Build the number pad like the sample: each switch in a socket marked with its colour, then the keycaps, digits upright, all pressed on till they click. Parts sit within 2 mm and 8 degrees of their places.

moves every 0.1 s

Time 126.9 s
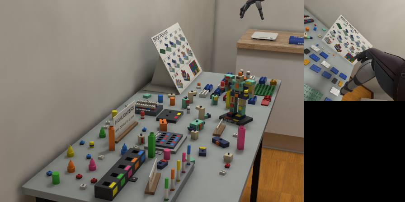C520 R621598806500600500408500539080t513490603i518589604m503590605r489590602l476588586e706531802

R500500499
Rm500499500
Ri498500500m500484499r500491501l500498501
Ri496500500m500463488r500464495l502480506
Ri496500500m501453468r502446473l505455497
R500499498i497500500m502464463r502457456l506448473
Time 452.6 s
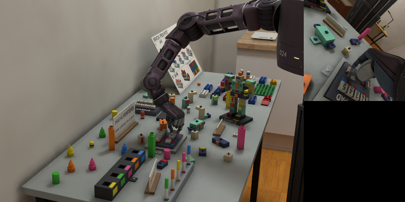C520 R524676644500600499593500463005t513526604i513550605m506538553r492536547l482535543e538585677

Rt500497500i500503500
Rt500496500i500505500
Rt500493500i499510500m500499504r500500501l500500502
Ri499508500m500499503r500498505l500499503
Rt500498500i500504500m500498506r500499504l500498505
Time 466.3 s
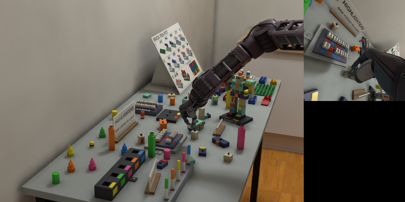C520 R534666636521596521429500571005t513526604i513550605m505538554r492536548l482535544e594581616

R457509482500465500500t501512496i502488495e479505490
R467513486500473500500t501514496i502486495r500501499
R478514490500482501500i502487495
R490511495500491501500
Rt501511497i502489496
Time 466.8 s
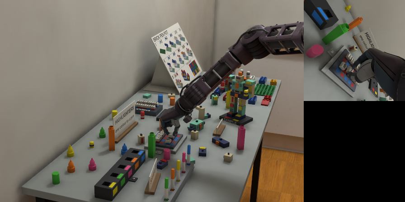C520 R518673630511595528406500535005t513526604i513549605m505538553r492536547l482535543e585584611

Rt500507498i501493498
Rt500505499i501495499
Ri501495498m500500501r500499501l500500501
R500499500499501500500i501494498
R499499501
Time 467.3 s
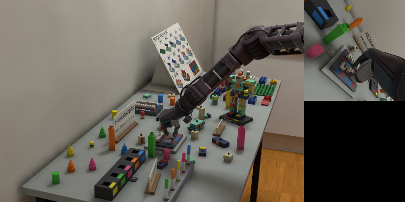C520 R518673630510596528406500535006t513525604i514550605m505538553r492536547l482535543e585585611

R499501501
R500504500
R501505499
R500505499
R500504499
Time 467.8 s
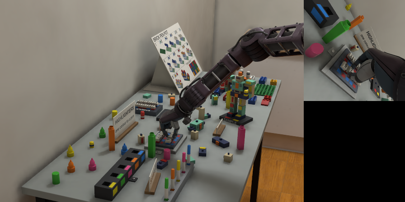C520 R518675631511596527407500536006t513525604i513550605m505538554r492535548l481535544e585586610

hold
hold
hold
Rt500503499i500497499
Rt500499500i500499500
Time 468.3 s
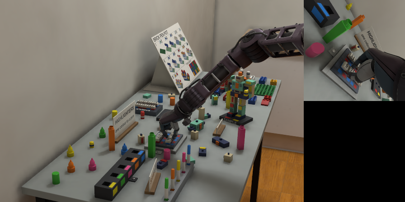C520 R518676631510596527407500536006t513525604i513550605m505538554r492535548l481535544e584587610

Rt500498500i500502500
Rt500496500i500504500
Rt500493500i500509500m500500502r500500502l500500501
Rt500495500m500499504l501498502
Rt500498500m500500504r500499505l500499502
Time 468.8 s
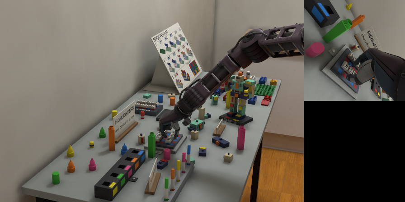C520 R518676631510596527407500536016t513519604i513558605m506537556r492535549l482534545e584587610

Rm500499506l501498503
R501496499r500500503
R501489499i499500500r500500502l501499502
R502487499496501500500
R505492498491501499500m500500501l500500501
